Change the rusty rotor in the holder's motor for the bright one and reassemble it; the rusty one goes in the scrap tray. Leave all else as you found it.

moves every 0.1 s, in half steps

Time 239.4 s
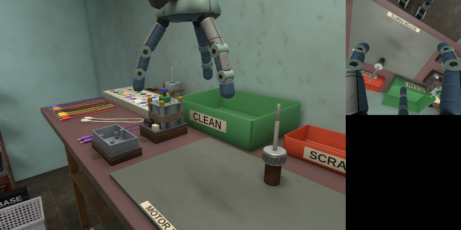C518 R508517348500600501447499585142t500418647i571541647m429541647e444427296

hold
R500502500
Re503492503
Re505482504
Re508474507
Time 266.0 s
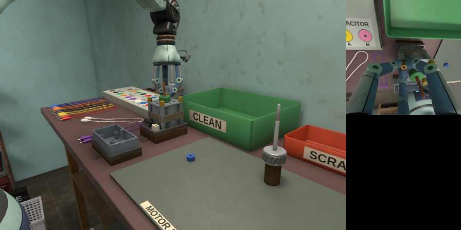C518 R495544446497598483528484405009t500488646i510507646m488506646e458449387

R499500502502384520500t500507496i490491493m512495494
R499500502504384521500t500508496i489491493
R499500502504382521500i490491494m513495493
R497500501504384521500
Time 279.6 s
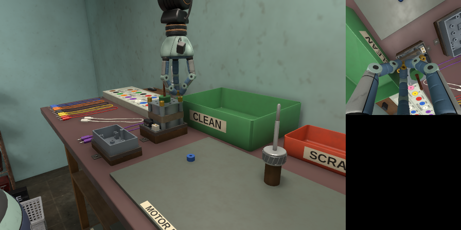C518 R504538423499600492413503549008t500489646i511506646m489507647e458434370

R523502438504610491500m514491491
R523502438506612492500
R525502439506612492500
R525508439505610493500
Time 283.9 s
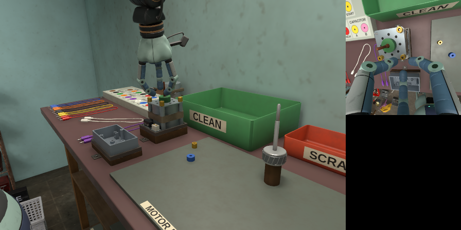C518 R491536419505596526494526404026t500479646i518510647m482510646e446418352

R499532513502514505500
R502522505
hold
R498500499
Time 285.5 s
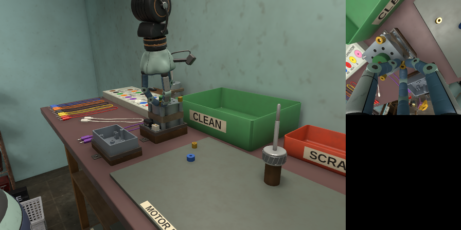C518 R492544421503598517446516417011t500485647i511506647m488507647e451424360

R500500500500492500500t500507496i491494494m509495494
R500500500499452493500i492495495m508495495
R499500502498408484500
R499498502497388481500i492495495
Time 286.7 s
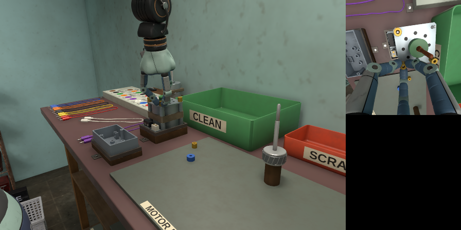C518 R492544422503599517600496508008t500488646i510507646m490507646e451424361

R497500501497384481500
R498500499497384481500
R496500498498384480500
R496500498497384481500
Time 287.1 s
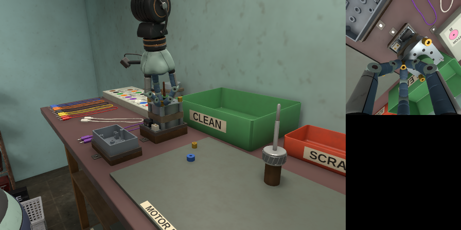C518 R491544422503598517557484580008t500488645i509507646m489507646e451424360

R498500499497382481500t500506497i490489492m511493494
R499500497497382481500
R499500497496384479500
R499500497496386479500
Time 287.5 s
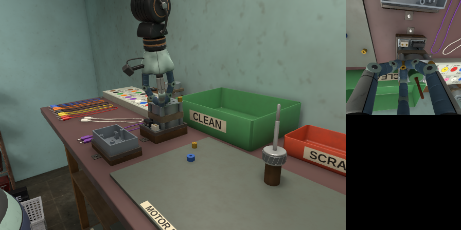C518 R491544422503598517472484595008t500488645i509507646m489507646e451424360

R499500497497384481500
R501500498497384481500
R501500498495384481500i491490493m513493492
R501500498495384481500
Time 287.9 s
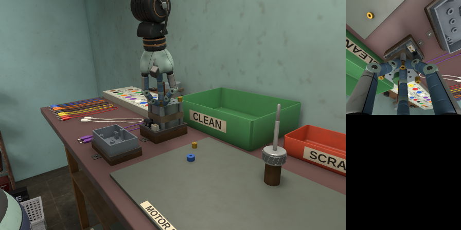C518 R491544421503599517409496540008t500487645i508506645m489506646e451424360

R501500498497382481500
R503500499497382481500
R503500499497390481500t500506498i494493496m510496495
R503500499502418486500t500502499i498498499m503499499
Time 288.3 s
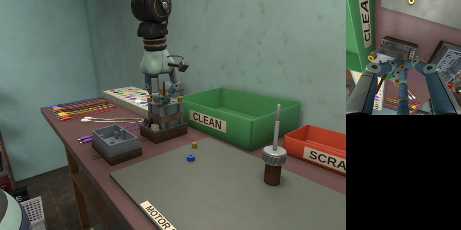C518 R491544421503599517409509460008t500487646i509506645m489506646e451424360

R501500498507454490500t500499500i501501500m499501500
R500500500513518501500t500497500i503502500m497502500
R497502501518578514500t500495500i505502500m496502500
R500502500514606523500t500493500i508503501m494504500
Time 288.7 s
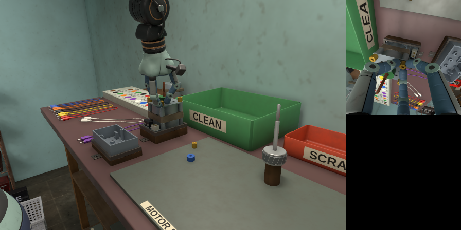C518 R491545421504597526401508487016t500483646i512508645m486508646e450422358

R500500500510612528500t500496500i508503501m495503500
R500500500506612531500i505502501m497502500
R500500500504612530500
R500500500504612530500
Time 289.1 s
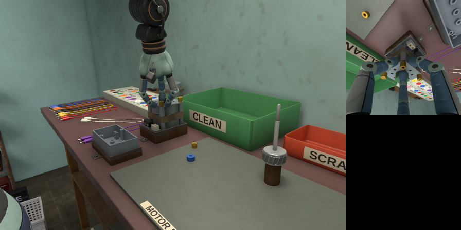C518 R492545421504596526425486565025t500480646i518511647m482511646e450422358

R500500500504614530500
R500500500504614530500t500499500
R500500500506614531500
R500500500506616531500
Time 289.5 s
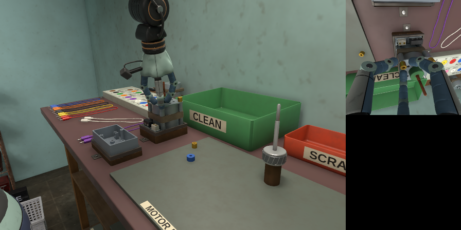C518 R492544421504596527503473596026t500479646i518511647m482510646e450422358

R500500500504616530500
R500500500504614530500
R500500500506614531500
R500500500506614531500
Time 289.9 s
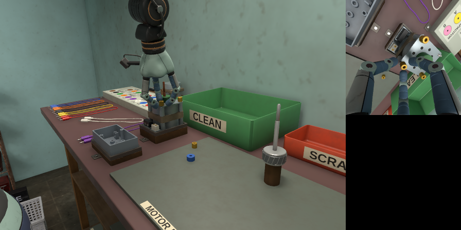C518 R492544421504596527579480558026t500479646i518511647m482510646e450422358

R500500500506616531500
R500500500504614530500
R500500500504614530500
R500500500504612530500
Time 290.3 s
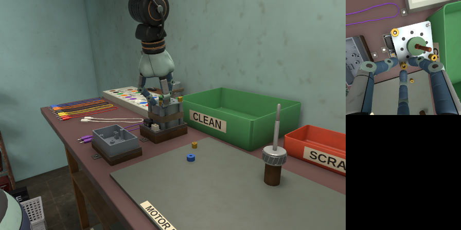C518 R492545421504596526597502477026t500479646i518510647m482510646e450422358

R500500500506614531500
R500500500506614531500
R500500500504614530500
R500500500504612530500
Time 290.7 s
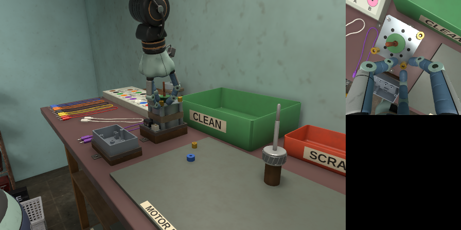C518 R492544421504596526544522413026t500479646i518510647m482510646e451422358

R500500500504616530500t500504500i496497500m504498500
R500500500501614529500
R499498502497610527500i496497500m504498500
R501498503491588520500t500504500i495498500m504497500
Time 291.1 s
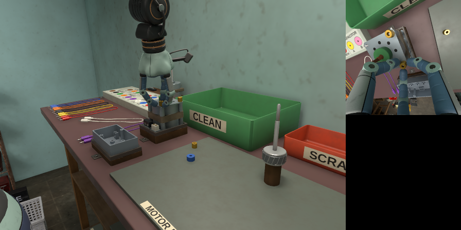C518 R491544421504597523463523410018t500482646i514508647m486509647e450422358

R501500503487558514500t500504500i495498500m504497500
R499502502491530507500i495498500m504497500
R500500500497510503500t500504501i495497500m505498500
Rt500501500i498499499m502499499
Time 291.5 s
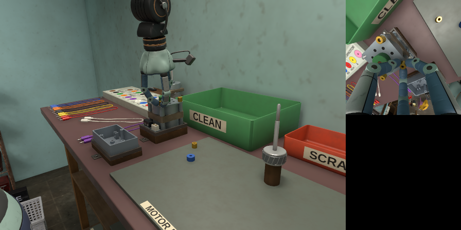C518 R491544421503599517445516418011t500485647i511506648m488506647e451424360

Rt500504498i493496496m506497497
R500502500501492498500t500507496i491495494m509495494
R500500500500452491500
R502500501497408486500t500506497
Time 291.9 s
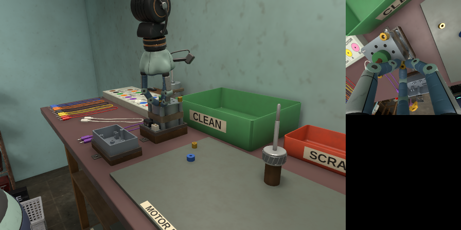C518 R492544421503598517468517407009t500486646i510506646m489505646e451424360

R501500503497388481500i492494495
R501498503497386481500t500507496i491493494m510496494
R499498502496382479500t500508496i490492494m512495494
R499498502496382479500i489491493
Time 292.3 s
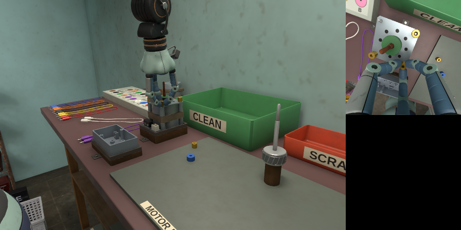C518 R492544422503599517552513415009t500487646i510507647m489506646e451424360

R499498502497382481500
R499498502497384481500
R499498502497384481500
R499498502497384481500
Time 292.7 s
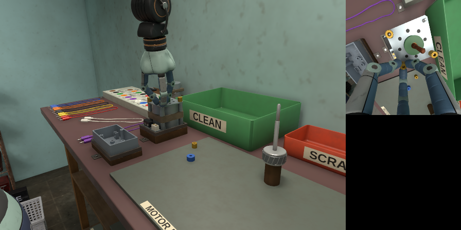C518 R492544422503599517599500485009t500488645i510507647m489506646e451424360

R499500502497382481500
R497500501498384480500
R497498501498382480500
R497498501495382481500i490490492m513495493
